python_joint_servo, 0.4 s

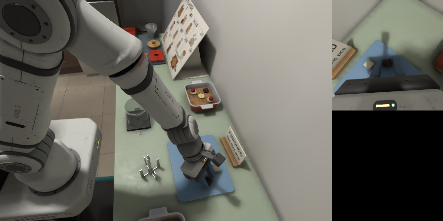R joints 0 27 126 -82 19 -61, 563 -73 35, 38 -33 -86, -66 -75 0, 32. Torso joints 483. Camera 416 -259 626, 5 63 -77, 100 -8 -1
arm.servo_j([0.000, 0.476, 2.199, -1.433, 0.339, -1.071])
arm.gripper.move(0.032)
torso.move(0.483)

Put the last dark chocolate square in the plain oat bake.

arm.servo_j([-0.001, 0.490, 2.198, -1.472, 0.338, -1.029])
